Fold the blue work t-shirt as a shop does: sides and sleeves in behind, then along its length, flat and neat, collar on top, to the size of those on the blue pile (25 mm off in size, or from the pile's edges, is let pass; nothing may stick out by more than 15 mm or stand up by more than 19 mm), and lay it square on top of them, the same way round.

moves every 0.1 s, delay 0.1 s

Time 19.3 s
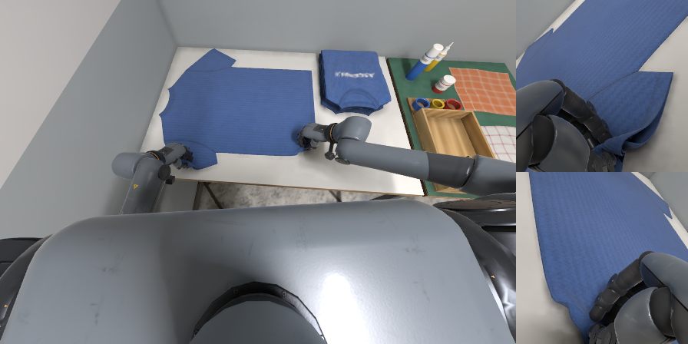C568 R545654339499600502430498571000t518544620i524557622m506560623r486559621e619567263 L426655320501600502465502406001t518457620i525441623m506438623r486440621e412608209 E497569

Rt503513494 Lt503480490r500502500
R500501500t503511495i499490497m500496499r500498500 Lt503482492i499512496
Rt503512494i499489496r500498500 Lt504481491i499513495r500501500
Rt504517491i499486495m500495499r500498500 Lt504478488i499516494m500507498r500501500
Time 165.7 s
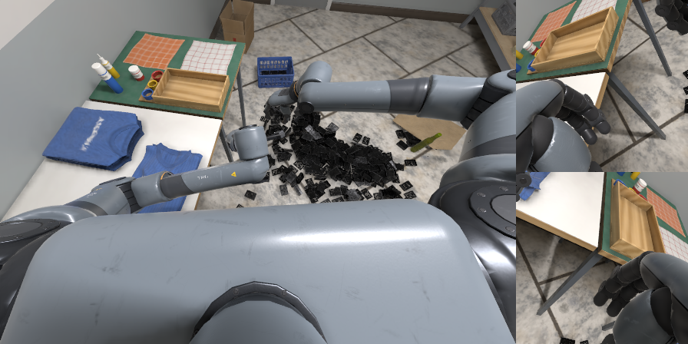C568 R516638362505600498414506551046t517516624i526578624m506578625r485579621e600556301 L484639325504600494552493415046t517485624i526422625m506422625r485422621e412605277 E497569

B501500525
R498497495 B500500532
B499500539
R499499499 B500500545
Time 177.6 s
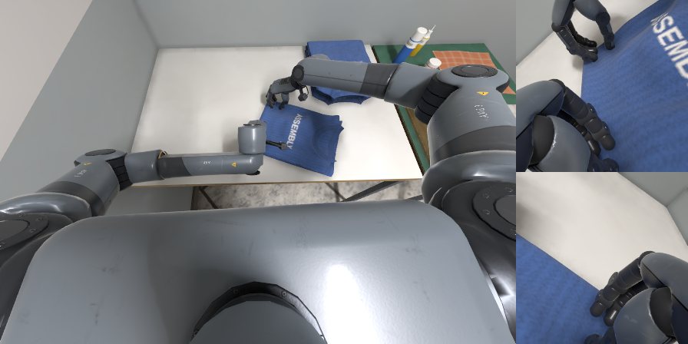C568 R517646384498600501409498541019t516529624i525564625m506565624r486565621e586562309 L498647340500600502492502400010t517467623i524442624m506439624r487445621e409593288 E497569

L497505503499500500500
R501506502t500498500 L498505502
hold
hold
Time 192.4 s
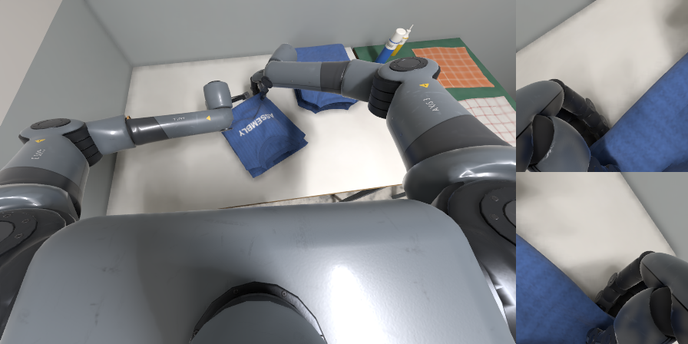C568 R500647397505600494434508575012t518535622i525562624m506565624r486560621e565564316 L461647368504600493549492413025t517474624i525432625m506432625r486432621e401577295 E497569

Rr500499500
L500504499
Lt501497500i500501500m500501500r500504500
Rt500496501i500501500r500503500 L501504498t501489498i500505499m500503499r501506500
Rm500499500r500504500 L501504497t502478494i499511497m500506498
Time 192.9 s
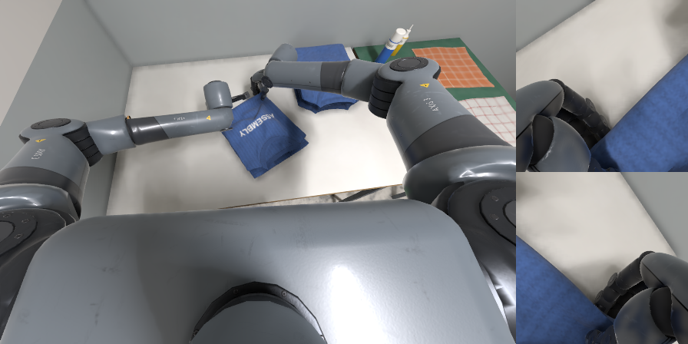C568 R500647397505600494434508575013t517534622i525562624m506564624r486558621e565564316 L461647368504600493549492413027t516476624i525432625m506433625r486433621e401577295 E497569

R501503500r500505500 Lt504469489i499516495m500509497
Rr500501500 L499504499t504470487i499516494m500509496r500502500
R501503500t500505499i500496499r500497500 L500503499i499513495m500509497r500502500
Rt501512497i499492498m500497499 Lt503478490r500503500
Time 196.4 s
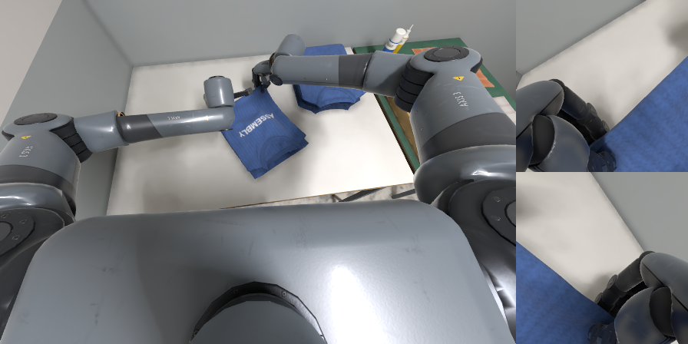C568 R501635395500600500434500575003t517540622i525559624m506560624r487555621e576558314 L462636365500600501549501413003t517461622i525441625m506441625r487447621e398573295 E497569

R503484497502500501500 L502484497503501502500
R503483496501500502500 L502483497503501502500
R504482497501501502500 L502482497504500503500
R503481497501501501500 L502482497504500503500e499493503
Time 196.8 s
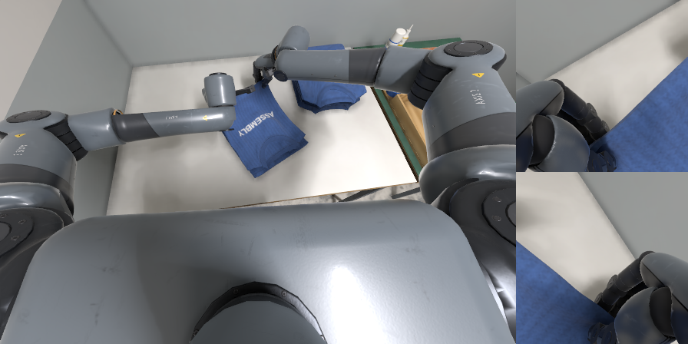C568 R502628394498600503434496575003t517540622i525559624m506560624r487555621e580555313 L463628364497600507548507413003t517461622i525440625m506441625r487447621e397571295 E497569

R503481496501500501500 L503481496504501502500e499492503
R504481496502500501500 L503480497504501502500e499494502
R504480496502501502500 L503480496504501503500e499494502
R503479496 L503480496504501503500e500493503
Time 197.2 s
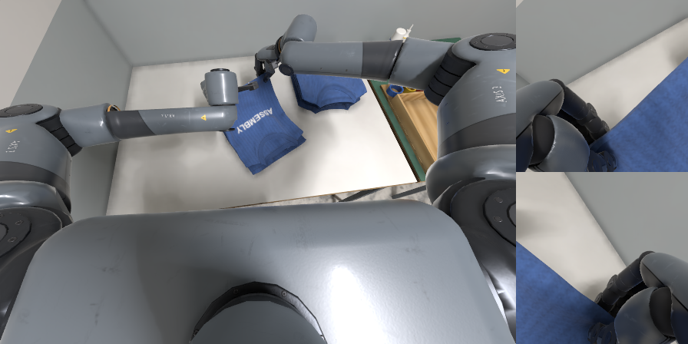C568 R503619393496600505435493576003t517540622i525559624m506560624r487555621e585552311 L464620363493599513548515413003t517460622i525440625m506441625r487447621e397568296 E497569

R503479497501500501500 L503480497504501502500e499493502
R503480497501500501500 L502480497503501502500e499493502
R503480496501501501500 L502479497503501502500e500492503
R503479496501501501500 L503479496504501502500
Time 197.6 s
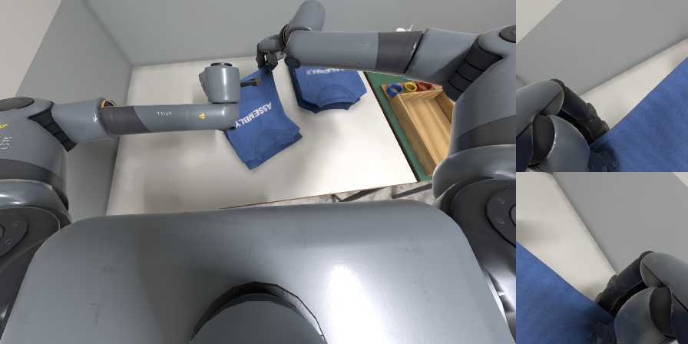C568 R505610391494600508436490576003t517540622i525559624m506560624r487555621e589548309 L465611362490598519546521414003t517460622i525440625m506441625r487447621e397565297 E497569

R503478496501500501500 L504479496504501502500
R504478497501500501500e508487495 L504478496504501502500
R504479496501500502500e509487494 L504479497504501502500
R505480496501501502500 L503480497504501502500
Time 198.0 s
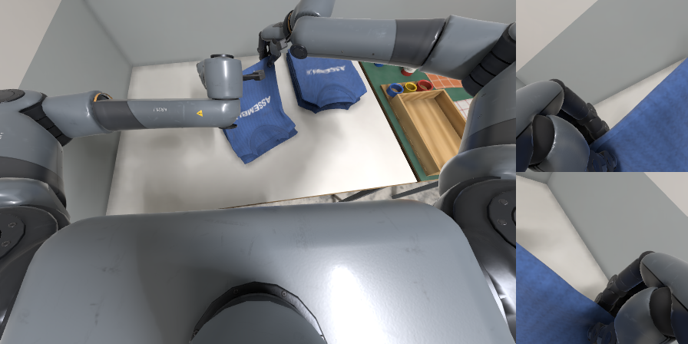C568 R506601390492599510436488576003t517540622i525559624m506560624r487555621e592543307 L466602360488596525544528414003t517460622i525440625m506441625r487447621e397562298 E497569

R505480496501501501500 L504480496503501502500
R505479495502501501500 L504480496503502502500
R506479496502502501500 L505480497503503502500
R506480496501502501500 L505480497503503502500
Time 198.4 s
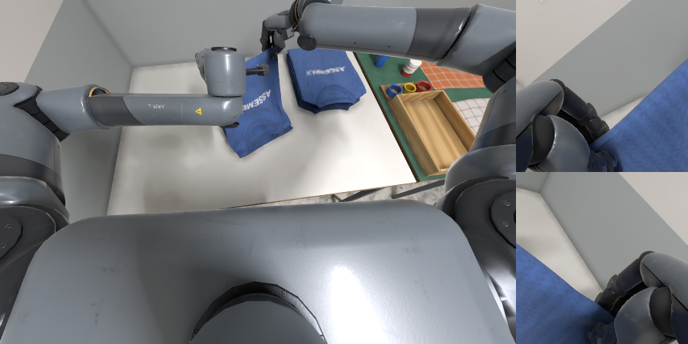C568 R508593388490599512438485577003t517540622i525559624m506560624r487555621e596540304 L468594359486594530541533415003t517460622i525440625m506441625r487447621e397560299 E497569

R507480496501501501500 L505480497504502501500
R508482495501501501500 L505481498504502501500
R507483495501501501500 L506483498503503502500
R507482496501502501500 L506483497503503502500e502491504
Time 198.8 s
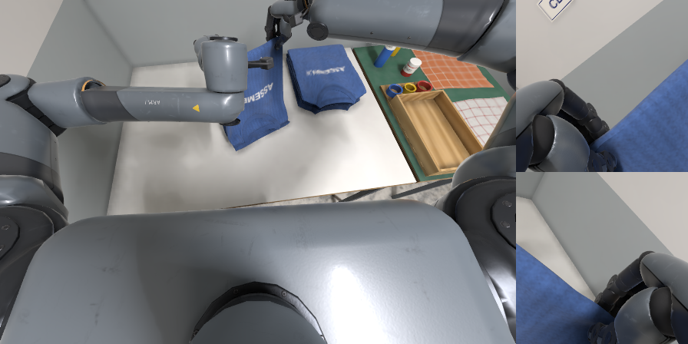C568 R511585386489598514440482578003t517540622i525559624m506560624r487555621e599537301 L470585358485592535537538416003t517460622i525440625m506441625r487447621e398558301 E497569

R507483496501502501500e506491492 L506483497503502501500e502491504
R508484496501501501500 L505484498503502501500e502493503
R508485496501501501500 L506485498502502501500e502493503
R508486496501502500500 L506486498502502501500
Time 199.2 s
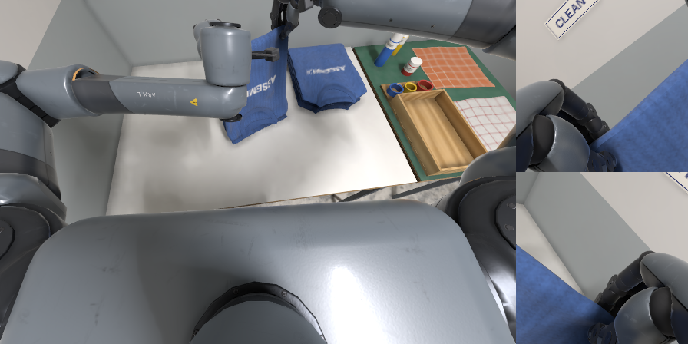C568 R514577384488598516442480579003t517540622i525559624m506560624r487555621e602533297 L472577358484590540533543416003t517460622i525440625m506441625r487447621e399553302 E497569

R508487496500502500500 L506487498
R508487496500502500500 L507488499501502500500
R508488496 L507489499501502500500
R507489497501502500500 L506489499502502501500
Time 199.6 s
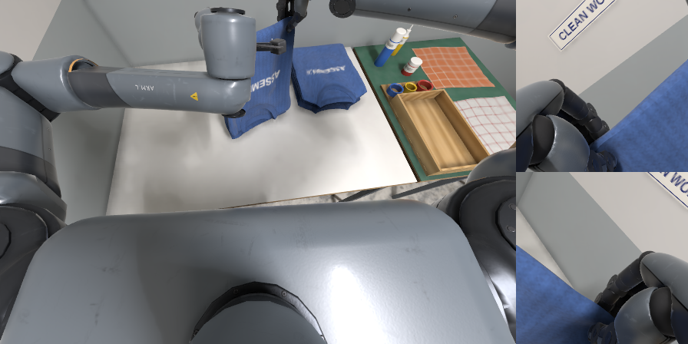C568 R518571383488598517444479580003t517540622i525559624m506560624r487555621e605530294 L475572357485589542531545416003t517460622i525440625m506441625r487447621e401551304 E497569

R508490497 L505490499
R507491497500501501500 L505491499501502500500
R507492497500501501500 L505492499501502500500
R506492497500501500500 L505492499
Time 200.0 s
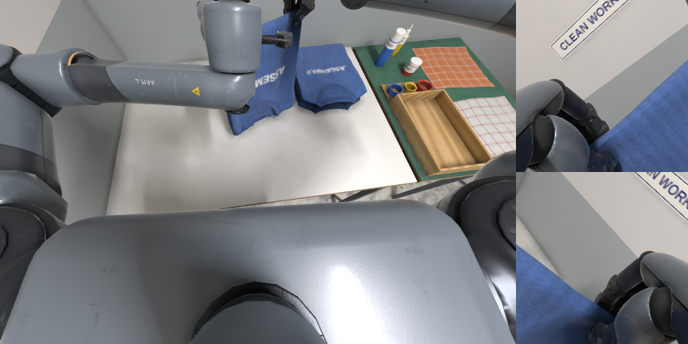C568 R521567382488598519446478581003t517540621i525559624m506560624r487555621e607529291 L478568357485589544528546416003t517460622i525440625m506441625r487447621e403550305 E497569

R505493498500501500500 L505493499501501500500
R505494498500501500500 L504495499
R504496498500501500500 L503496499
hold
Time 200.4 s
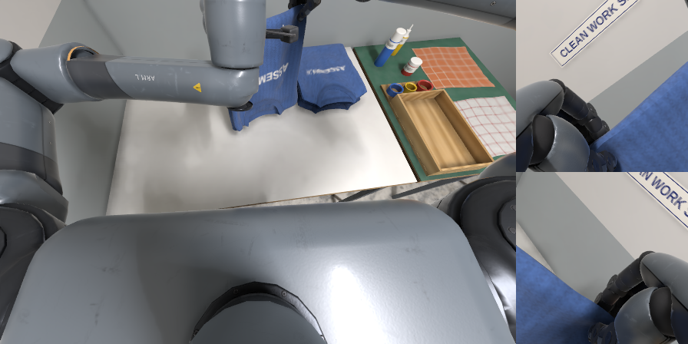C568 R523564381488597519447478582003t517540621i525559624m506560624r487555621e608528289 L480565357486588545527547416003t517460622i525440625m506441625r487447621e404549306 E497569

hold
hold
hold
hold
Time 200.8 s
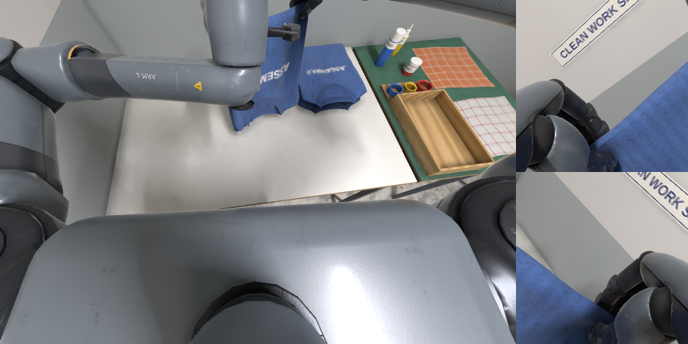C568 R524564380488597519448477582003t517540621i525559624m506560624r487555621e608527288 L480564357486588545527547416003t517460622i525440625m506441625r487447621e405549306 E497569

hold
hold
hold
hold
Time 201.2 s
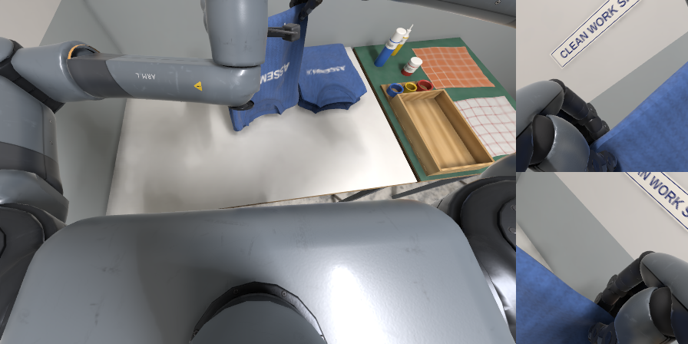C568 R524564380488597519448478582003t517540621i525559624m506560624r487555621e608527288 L480564357486588545527547416003t517460622i525440625m506441625r487447621e405549306 E497569

hold
hold
hold
hold
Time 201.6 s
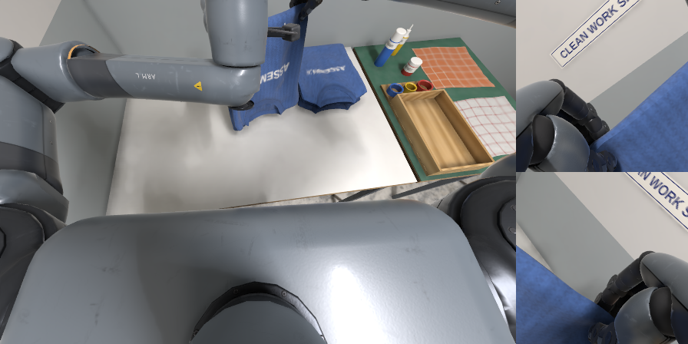C568 R524564380488597519448478582003t517540621i525559624m506560624r487555621e608527288 L480564357486588545527547416003t517460622i525440625m506441625r487447621e405549306 E497569

hold
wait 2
R503498499500501500500 L502498500501501501500
R506496498 L505497500501502501500
R508495498500501500500 L507496500500502500500
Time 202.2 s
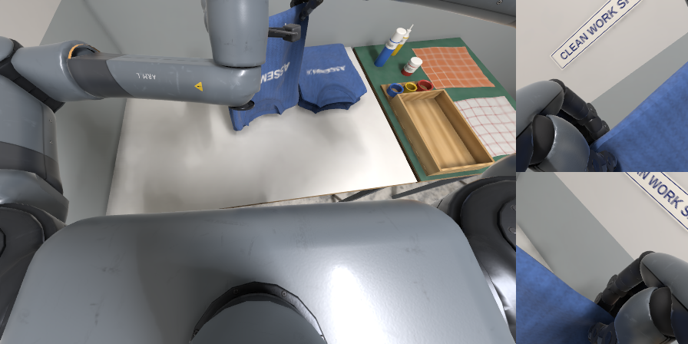C568 R524563380488597519448478583003t517540621i525559624m506560624r487555621e608527288 L481564357486588546526548416003t517460622i525440625m506441625r487447621e405549306 E497569

R510495497500502500500 L508495499500502500500
R511495497500502500500 L509494499501502500500
R512494497501502500500 L509494500501503500500e505494503
R512493497501502500500 L510494501501503500500e505493503
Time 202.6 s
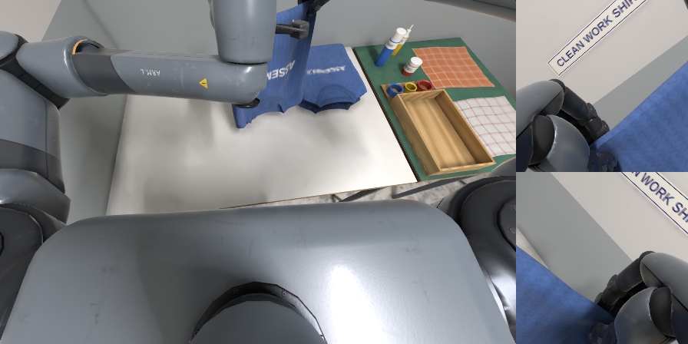C568 R529561379489597520450477584003t517540621i525559624m506560624r487555621e610526285 L485562357487587547523549416003t517460622i525440625m506441625r487447621e407548308 E497569

R513493496500503500500 L511494500501503500500
R515494496500503501500 L513494500501503500500
R516494496500503501500 L513494500502504500500
R517494496500503500500 L514494500502504500500
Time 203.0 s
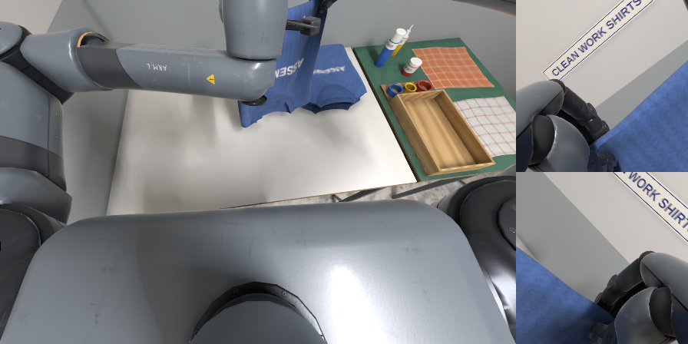C568 R535559378489597521454476586003t517540621i525559624m506560624r487555621e612525280 L490560357489587549519550416003t517460622i525440625m506441625r487447621e410546309 E497569

R518494495500503500500 L515495500501504501500
R519495495500504500500 L516495501501504501500
R519496496500504500500 L517496501501504500500
R520497496500503500500 L518496501500504500500
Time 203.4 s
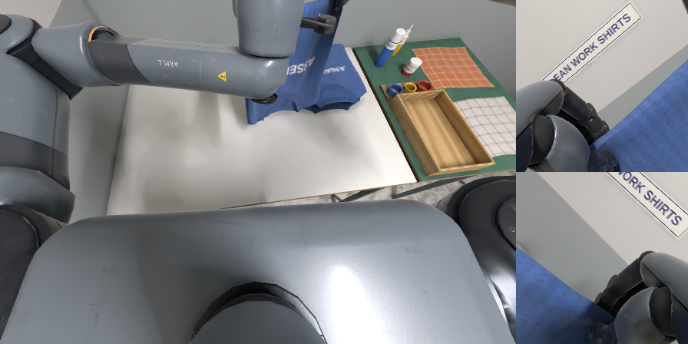C568 R543557376490597522459476588003t517540621i525559624m506560624r487555621e615524274 L496558358491586551514552415003t517460622i525440625m506441625r487447621e414545311 E497569

R521497495500503500500 L519497501500504500500e513496506
R522497495500504500500 L519497501500503500500e513493506
R523496495500504500500 L520497501501504499500
R524497495500503500500 L521497501501504499500
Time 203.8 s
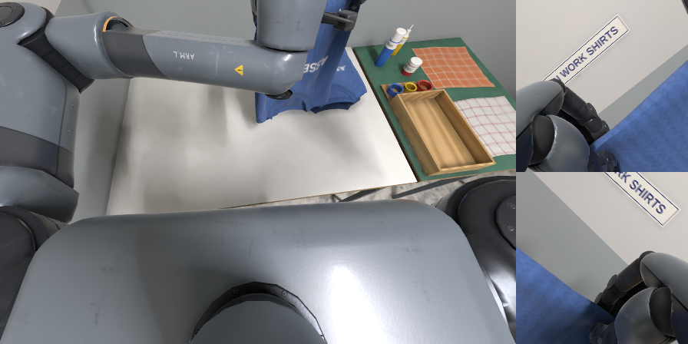C568 R552555374491597522463476590003t517540621i525559624m506560624r487555621e617523267 L505556358494586551510551415003t518460622i525440625m506441625r487447621e420543313 E497569

R523497496500503500500 L521497501500504500500
R523497496500504500500 L522497502500504500500
R524498496500504500500m500490496 L522498502500504500500
R524499496500504499500 L522499502500504500500
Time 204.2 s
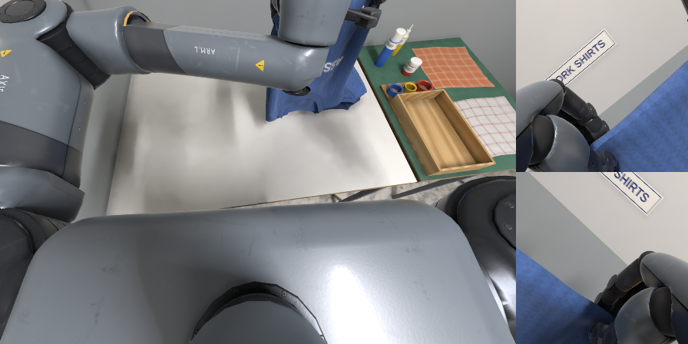C568 R562554372492597523468476592003t517540621i525559624m506560624r487555621e618521260 L514555359497586551505551414003t518460622i525440625m506441625r487447621e426542315 E497569

R524499497500504499500 L522499502500504500500
R523499497500503500500 L521499502500503500500e514495503
R523499498500503500500 L521499502500503500500e517494501
R523499498500503500500 L521499502e516497502
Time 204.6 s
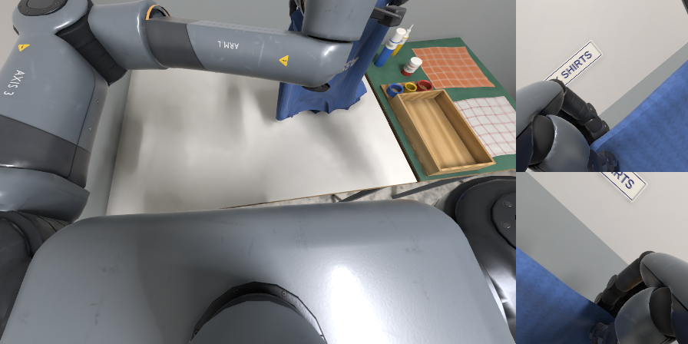C568 R572554371493597524473475593003t516540621i525559624m506560624r487555621e618520254 L524555360499586551501551414003t518460622i525440625m506441625r487447621e434541316 E497569

R523500498 L521500502500502499500e517499501
R522500498499502500500i498480492 L521500502500502499500e516499501
R521499499 L520500502500502500500e517498500
R520499499500502500500 L519500503500502500500e515498500
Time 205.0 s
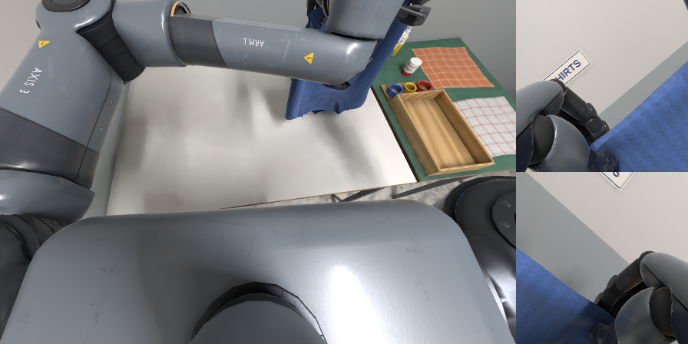C568 R582554370494597523476476594003t516540621i525559625m506560624r487555621e618519250 L533555361501586551498551414003t518460622i525440625m506441625r487447621e441540316 E497569

R520499499t505529485i498480491r500498500 L519499503e514497500
R519500499500502500500 L518500502500502500500
R518500500500502500500 L517500502
R517500500500502500500 L516500502
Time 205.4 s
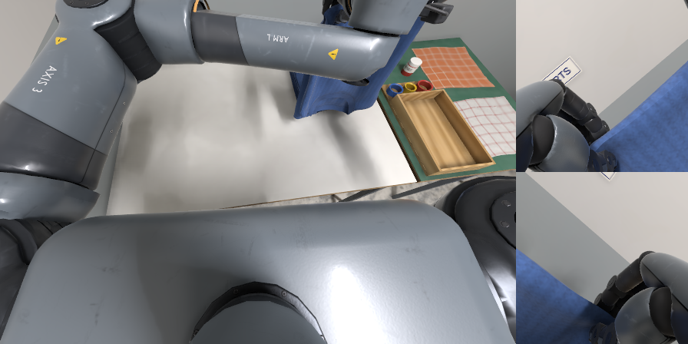C568 R590554370494597523478476595003t516540622i525558625m506560624r487555622e618519248 L541555362502586550496550414003t518460622i525440625m506441625r487447621e448539316 E497569

R516500500 L516500502500502499500
R515500500500502499500 L515500502
R514500500 L513500502
R513500500500501500500 L512500501500501500500
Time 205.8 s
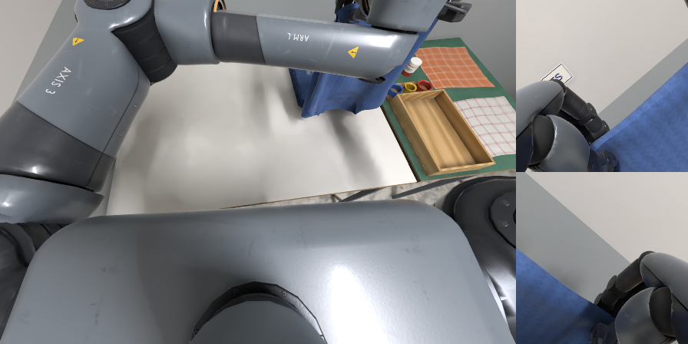C568 R597555370496597524481476595003t516540622i525558625m506560624r487555622e618519246 L548556363503586550495550414003t518460622i525440625m506441625r487447621e455539315 E497569

R512500500 L512500501
R510500500500501500500 L511500502500501500500
R510500500 L509500502
R508500501500501500500 L508500501500502500500
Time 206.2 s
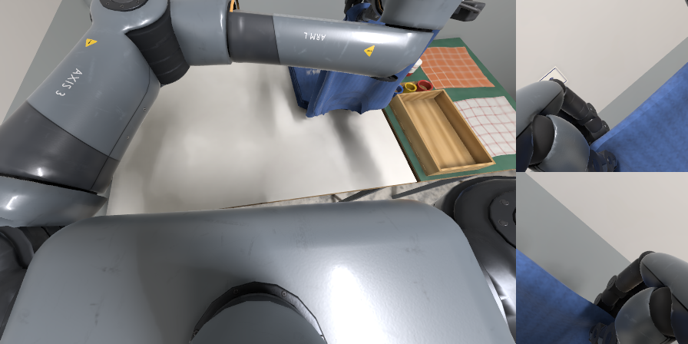C568 R602555370496597524482476595003t516540622i525558625m506560624r487555622e618519246 L553556364503587550494550414003t518460622i525440625m506441625r487447621e459539314 E497569

R506500501500501500500 L506500501
R503499500 L503499500
hold
hold
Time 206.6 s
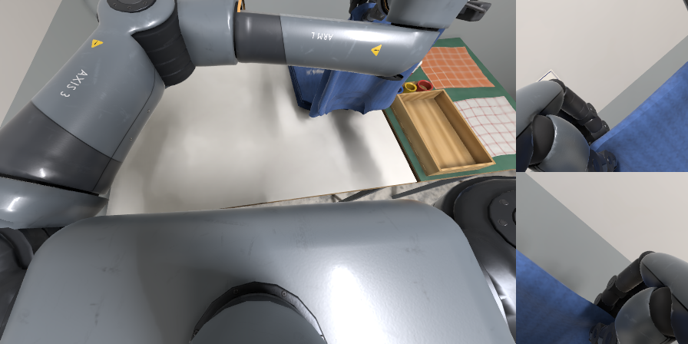C568 R605555370496597524483476595003t516540622i525558625m506560624r487555622e618519246 L556556364504587550493550414003t518460622i525440625m506441625r487447621e462539313 E497569

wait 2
R500500500
hold
R501500499
hold
